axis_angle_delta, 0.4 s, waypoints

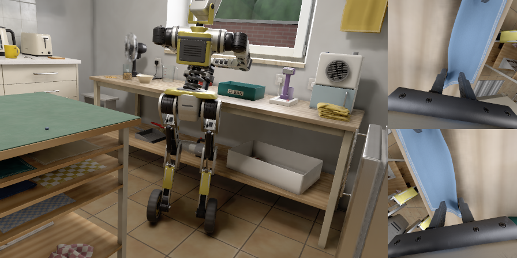R 426 -8 811, -29 12 -95, 88 -36 -31, 30. L 480 129 810, -29 12 -95, -88 36 32, 30. Base. Camera -1634 -275 1121, 95 15 -28, 18 -98 8

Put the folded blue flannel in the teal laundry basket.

right position: 1.0 -0.4 0.7; rotation: -0.35 -0.93 0.01 7.6; gripper: 4.4
left position: 1.1 -0.4 0.7; rotation: -0.36 -0.93 -0.01 7.5; gripper: 4.4
base: 0.0 0.0 0.0
